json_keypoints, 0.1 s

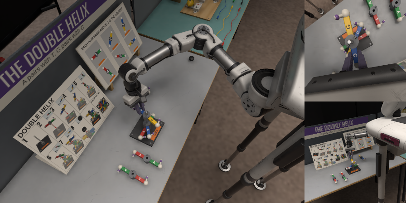R 688 143 912, -25 9 -96, 30 95 1, 15. Base. Camera 386 610 1803, 26 -50 -83, -89 -45 0
{"arm": {"points": [717.8, 132.7, 1027.5, 682.6, 126.3, 911.7, 693.1, 159.8, 912.0]}, "base": [0.0, 0.0, 0.000]}

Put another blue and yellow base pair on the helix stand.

{"arm": {"points": [718.2, 133.0, 997.6, 685.7, 133.9, 881.7, 691.7, 153.1, 881.9]}, "base": [-0.2, 0.2, 0.000]}
